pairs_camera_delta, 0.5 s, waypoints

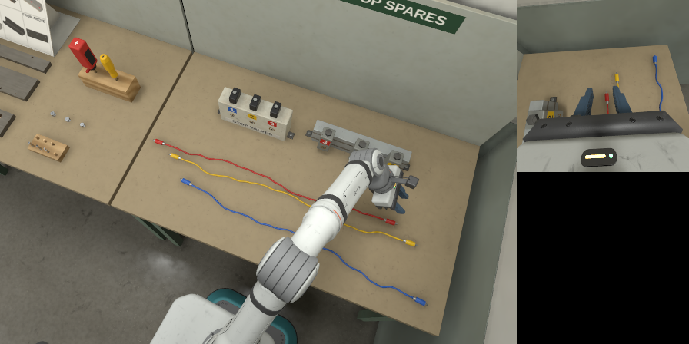R 403 87 1120, 61 48 62, -34 88 -34, 36. Camera 1250, 0 -36 -93

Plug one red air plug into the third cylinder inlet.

position x=+5 y=+48 z=+108 rotation rx=+0.0 ry=+0.3 rz=-0.6
